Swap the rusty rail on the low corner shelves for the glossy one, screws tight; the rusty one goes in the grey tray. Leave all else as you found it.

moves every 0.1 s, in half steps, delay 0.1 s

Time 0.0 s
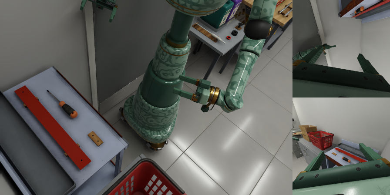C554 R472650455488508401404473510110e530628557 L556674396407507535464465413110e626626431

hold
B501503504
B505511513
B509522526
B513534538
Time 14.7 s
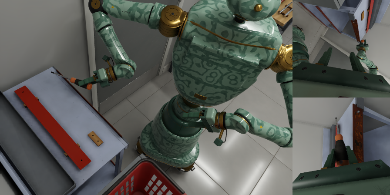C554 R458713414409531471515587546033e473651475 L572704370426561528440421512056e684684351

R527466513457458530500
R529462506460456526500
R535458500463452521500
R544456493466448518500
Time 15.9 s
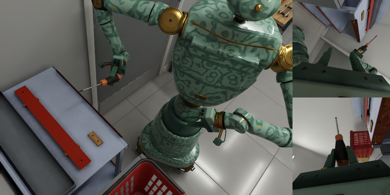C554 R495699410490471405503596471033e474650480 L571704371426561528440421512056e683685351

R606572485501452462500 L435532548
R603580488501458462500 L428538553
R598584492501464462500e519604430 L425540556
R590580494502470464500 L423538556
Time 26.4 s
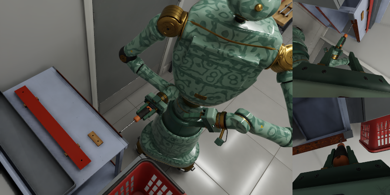C554 R527733389430501428572495430033e508712466 L573703370426561528440421512051e685684351

R489502493559498564500e481492470
R491500490578498579500e478490467
R491498490586498587500e477488465
R491498490587498589500e479488463
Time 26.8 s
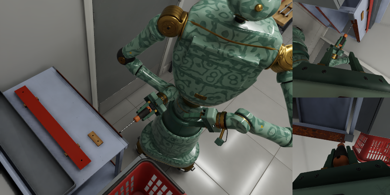C554 R527733389431500428562550440033e505711461 L573703371426561528440421512051e685684351

R491498490589498588500e479486463
R491500490587498589500e484490473
R491500490589496590500e489492484
R491500490589498590500e492494494
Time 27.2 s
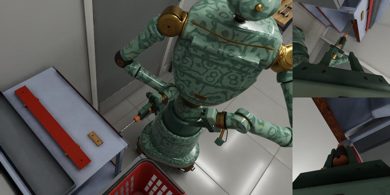C554 R527733389430501429512599489033e503709456 L573703371426561528440421512051e685684351

R493498490589498588500e495496497
R493500490588498587500e494498495
R491500490588498587500e496498495
R491500490589500588500e497498497
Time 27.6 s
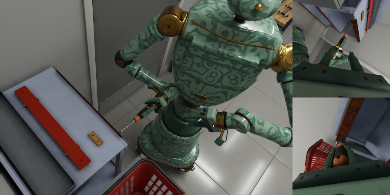C554 R527733389430501429452574548033e503710456 L573704371426561528440421512051e685684351

R491500490589500588500e499498496
R491500490589500588500e498498494
R491500490589500588500e496498495
R491500490587500589500e497498497
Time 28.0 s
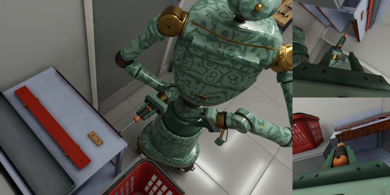C554 R528733389429501429429494570033e503710456 L573703371426561528440421512051e685684351

R491500490587500589500e496498495
R491500490587500589500e494496495
R491500492589500590500e494496495
R491500492589500588500e494496493
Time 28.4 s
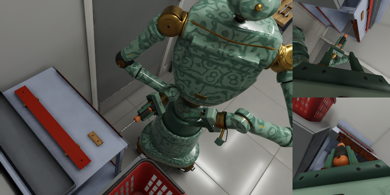C554 R528733389429500429459418541033e504710456 L573703371426561528440421512051e685684351

R491500492587500589500e492496494
R491500492581500583500e493496496
R491500492553500553500e493496498
R491498490521500523500
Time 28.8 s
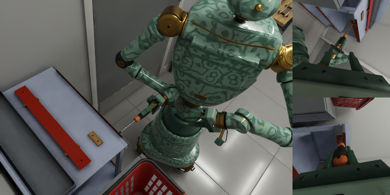C554 R528733389430499429518403483033e504710456 L573703371426561528440421512051e685684351

hold
hold
R498500501
R504500507494500495500
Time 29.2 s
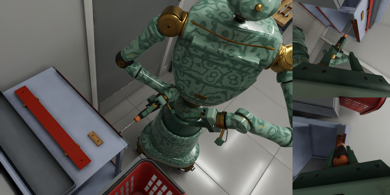C554 R528733389430499429527407474033e504710456 L573703371426561528440421512051e685684351

R507498508465500467500
R506498507434500432500
R503498503419500416500
R501498502413500411500
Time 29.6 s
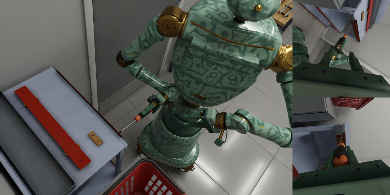C554 R528733390429499429504400497033e505711459 L573704370426561528440421512051e685684351

R501498502413500411500
R501498502414500413500e512502528
R501498502414500413500
R500498500414500413500
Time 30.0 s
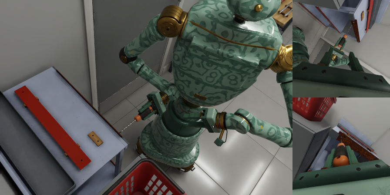C554 R528733390430501429446434552033e508712466 L573704370426561528440421512051e685684351

R499498502414500413500
R499498502414500413500e514502527
R499500502414500413500
R500500500414500413500
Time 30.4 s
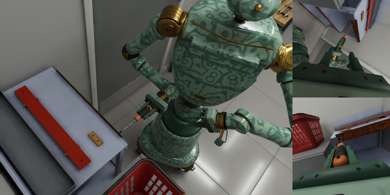C554 R528733391431501428429517568033e511712473 L573704370426561528440421512051e685684351

R501500502413500411500e518500526
R501500502415500410500
R499500502416500412500
R501500502416502412500e521502521
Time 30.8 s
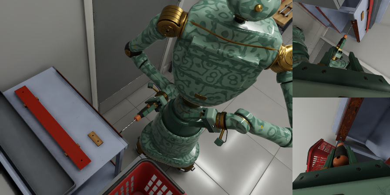C554 R528733391432501427465588534033e515712478 L573704370426561528440421512051e685684351

R501500502414500413500
R500500500413500411500
R500502500413500411500e524502518
R500500500416500414500
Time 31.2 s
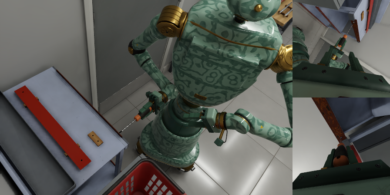C554 R528733391432500427527593474033e520713483 L573704370426561528440421512051e685684351

R499500498429500429500
R497500497449500446500
R494498493470500469500
R491498492491500492500
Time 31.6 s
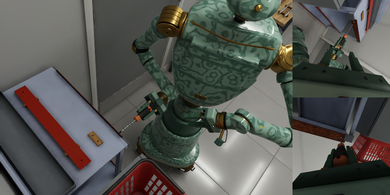C554 R528734390431499427565544438033e524713486 L573704370426561528440421512051e685684351

R492498494518500518500e484500488
R494498495539500541500
R494498495560500563500
R494498495578500581500
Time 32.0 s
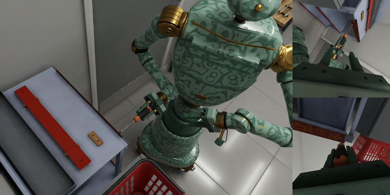C554 R527733390431500427561555442033e523713485 L573704370426561528440421512051e685684351

R494498495585498590500e468496476
R494498495587498589500
R494498495587498591500
R494498493587498591500e471498471
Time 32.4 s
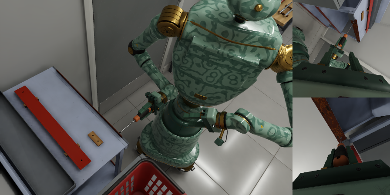C554 R527733390432500427512599489033e518713481 L573703370426561528440421512051e685684351

R496498493587498591500e469498467
R496498493589498590500e472496469
R496500493589498590500e476496469
R494500495587498591500e476496468
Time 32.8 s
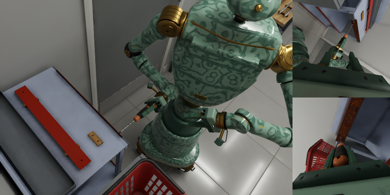C554 R527733390431502428453574547033e514713476 L573703370426561528440421512051e685684351

R494500495587498591500
R496500493589498590500
R496500493589500590500
R494502493589498588500e479494463
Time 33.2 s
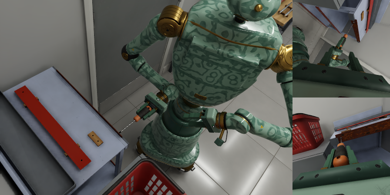C554 R528733389430501429429494570033e510712470 L573704370426561528440421512051e685684351

R494502495589498590500e476492461
R494502495589498590500
R494500495587498589500
R494500495589498590500
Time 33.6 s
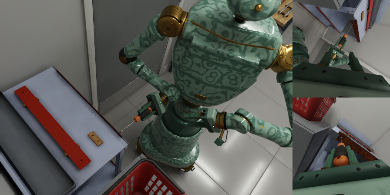C554 R528733389429500430459419541033e507712464 L573704370426561528440421512051e685684351

R494500495587498591500
R494500495584498586500
R494500495554498555500
R496500493521498523500
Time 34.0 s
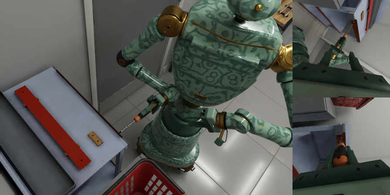C554 R528733389429499429518403483033e505711458 L573704370426561528440421512051e685684351

hold
hold
R501498502e494496493
R505498509496498495500
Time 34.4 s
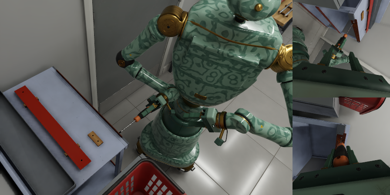C554 R528733389429499429527407474033e505711457 L573703371426561528440421512051e685684351

R505498509467498466500
R504498505436500431500
R501498502418502414500
R501498502416502412500
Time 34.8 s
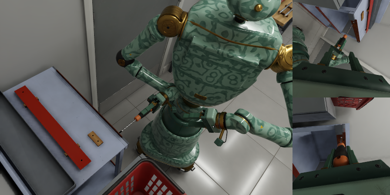C554 R528733390430500429503400497033e505711460 L573704370426561528440421512051e685684351

R501498502416500412500e510504528
R501498502414500413500
R500498500416502412500
R500498500416502412500
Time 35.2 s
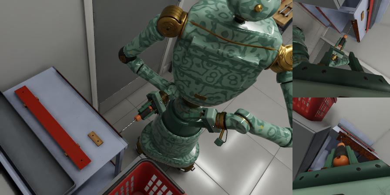C554 R528733391430502429445434551033e508712466 L573704370426561528440421512051e685685351

R501498502416500412500e510498528
R499498502413500411500
R499498502415502410500
R501500502415502410500e514500527
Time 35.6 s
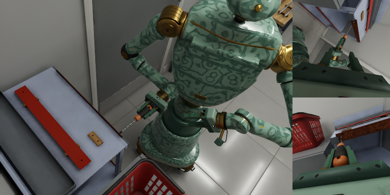C554 R528733391432503427428517568033e510712473 L573704370426561528440421512051e685684351

R501500502413500411500
R499500502414500413500
R499500502415500410500e518500524
R501500502418502412500
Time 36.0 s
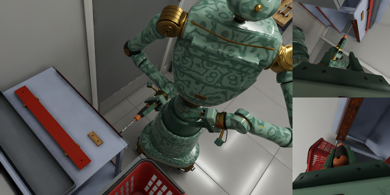C554 R528733391433502426465588533033e514712479 L573704370426561528440421512051e685684351

R501500502418502412500
R501500502415500410500e522502518
R500500500413500409500
R500500500416500414500
